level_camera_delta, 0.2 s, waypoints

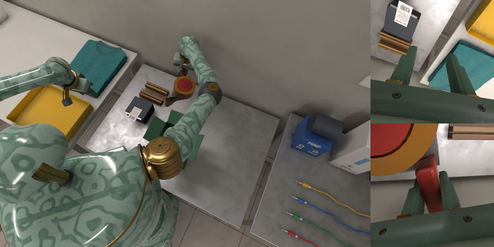R -35 965 718, -17 99 2, -96 -17 21, 22. L -429 801 499, 6 98 19, -97 2 24, 44. Base. Camera 1887, -2 91 41, 100 2 0

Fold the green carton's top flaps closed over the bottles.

R480472514504473501479 L500500499500500500500 B500500500
